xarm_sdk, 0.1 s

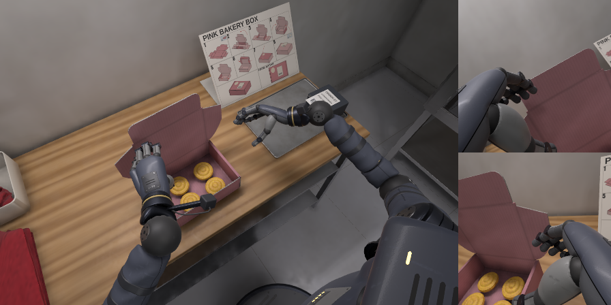R 558 -268 1009, 18 80 -58, 98 -10 16, 76, tips 15 1 125, 21 93 126, 4 93 125, -12 93 122, -27 91 108. L 568 13 1115, 51 -37 -78, -78 20 -60, 76, tips 15 -1 125, 21 -93 125, 4 -92 125, -12 -93 122, -27 -93 108. Base. Camera 195 128 1728, 40 -36 -84, -67 -74 0
right.set_servo_cartesian([558.0, -268.1, 1009.1, 164.4, -53.3, 96.7])
right.set_gripper_position(675)
right.move_thumb(15.4, 1.3, 124.7)
right.move_index(20.9, 92.5, 125.8)
right.move_middle(3.9, 92.5, 125.3)
right.move_ring(-12.3, 93.1, 121.7)
right.move_little(-26.8, 91.2, 108.4)
left.set_servo_cartesian([568.3, 13.0, 1114.6, -142.5, -10.9, -112.3])
left.set_gripper_position(676)
left.move_thumb(15.1, -1.1, 124.6)
left.move_index(21.2, -92.6, 125.3)
left.move_middle(3.8, -92.3, 125.4)
left.move_ring(-12.5, -93.2, 121.9)
left.move_little(-27.3, -93.2, 107.7)
base.move(0.0, 0.0, 0.0)

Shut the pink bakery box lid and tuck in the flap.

right.set_servo_cartesian([576.3, -277.2, 1010.2, 170.2, -63.7, 84.6])
right.set_gripper_position(671)
right.move_thumb(15.4, 1.4, 124.7)
right.move_index(20.9, 92.7, 125.8)
right.move_middle(4.0, 92.6, 125.3)
right.move_ring(-12.3, 93.2, 121.7)
right.move_little(-27.5, 94.3, 107.1)
left.set_servo_cartesian([596.6, -26.5, 1134.4, -135.1, -5.7, -110.0])
left.set_gripper_position(674)
left.move_thumb(15.2, -1.3, 124.5)
left.move_index(21.2, -92.7, 125.3)
left.move_middle(3.9, -92.5, 125.5)
left.move_ring(-12.4, -93.3, 121.9)
left.move_little(-27.4, -94.3, 107.6)
base.move(0.1, 0.0, 0.0)
